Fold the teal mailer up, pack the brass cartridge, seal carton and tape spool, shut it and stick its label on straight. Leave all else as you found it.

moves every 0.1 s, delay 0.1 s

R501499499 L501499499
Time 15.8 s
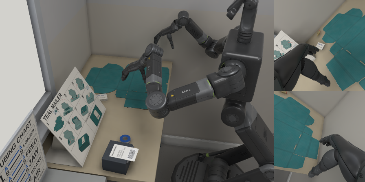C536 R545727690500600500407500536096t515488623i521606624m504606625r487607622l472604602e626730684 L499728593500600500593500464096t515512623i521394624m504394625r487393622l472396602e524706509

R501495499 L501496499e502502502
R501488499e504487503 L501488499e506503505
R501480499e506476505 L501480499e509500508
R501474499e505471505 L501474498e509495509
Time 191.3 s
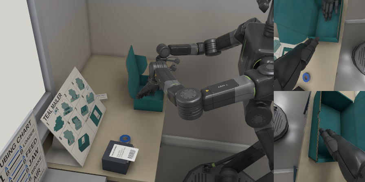C536 R537765634518594529445534424032t555604575i527644595m505659595r482643599l461621588e614712655 L522736548521593469552463423029t555396574i526357597m504346602r483356597l460377585e548675472

Ri500500502m495477523 L473495463500496500500
Ri500500502m495476523r501500500 L483497477
Ri500499502m496474524 L493499493
Rm496473524
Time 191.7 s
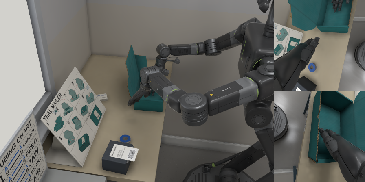C536 R537765633518594529445534424032t555604575i527645595m504658596r482643599l461621588e614712655 L514734536522593470556463426029t555396574i526357597m504346602r482356597l460377585e551674463

Rm496473524r500501499
Rm496473524r500501498
Rm496472524 L499500501500499500500
L490499502e498496504
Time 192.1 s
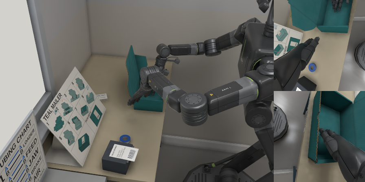C536 R537765633518594529445534423031t555604575i527643597m504657597r483644598l461621588e614712655 L514734536522593470556463426029t555396574i526357597m504346602r482356597l460377585e551674463

Rm496472524 L475499505e494495515
L464498509
Rm497473524 L461498510
L470498515
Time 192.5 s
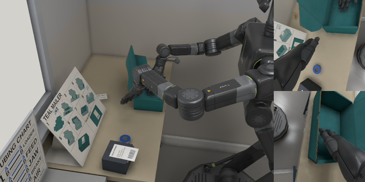C536 R537765633518594529445534423031t555604575i527643597m504656598r483644597l461621588e614712655 L503733538523593470556463426029t555396574i526357597m504346602r482356597l460377585e549673469

L486499524500501500500
Rm496472524 L504500525
Rm496471524 L518500517499499501500
Rm496471525 L526500510500497501500
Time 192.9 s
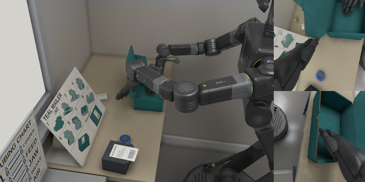C536 R537765633517594528445533423031t555604575i527643597m505656598r483645597l461621588e614712655 L500733546523593470556462426029t555396574i526357597m504346602r482356597l460377585e546673480

L529500508500497500500
L529501510500498499500i503499499e501499493
L529501513500498499500e500497496
Rm497472523 L529501516500498500500i505498498
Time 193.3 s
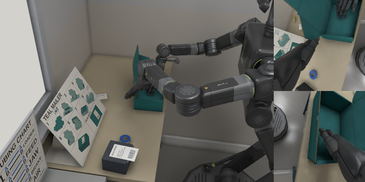C536 R536765633517594529445533423030t555604575i527643597m504655600r483645597l461621588e614712655 L512733549524593472560463429029t555396574i523358598m504346602r482356597l460377585e547673476

L529500519499497500500i505498498
Rm497471523 L525500522499495499500i505499498
L520500527499493499500i504499498
L515500530500491499500i505500499
